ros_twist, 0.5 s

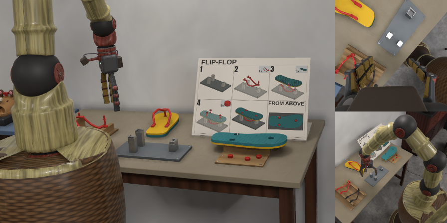R 528 -82 181, -2 -1 -100, -93 -36 2, 110. Camera -1309 -463 723, 95 10 -30, 8 -99 -8

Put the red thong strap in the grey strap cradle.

twist: {linear: {x: 0.181, y: 0.146, z: -0.058}, angular: {x: -0.01, y: -0.01, z: -0.60}}
gripper: {position: 0.107}
